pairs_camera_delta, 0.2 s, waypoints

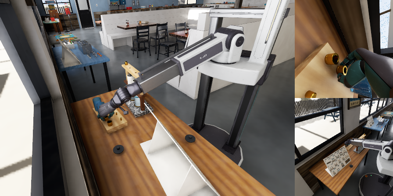R -262 127 1003, -19 50 84, -89 27 -36, 23, tips 15 29 121, 23 67 123, 6 67 122, -8 30 74, -17 31 66. Base. Camera 683, -4 -85 -53

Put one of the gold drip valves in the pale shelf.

position x=-2 y=-17 z=-11 rotation rx=+0.0 ry=+0.4 rz=+0.3 grip=-15 thumb thumb_x=+0 thumb_y=+9 thumb_z=-2 index index_x=-1 index_y=-5 index_z=-1 middle middle_x=+0 middle_y=-6 middle_z=-2 ring ring_x=+0 ring_y=-1 ring_z=-3 little little_x=+1 little_y=-1 little_z=-4 | base forward=+0 left=+0 turn_left=+0.0
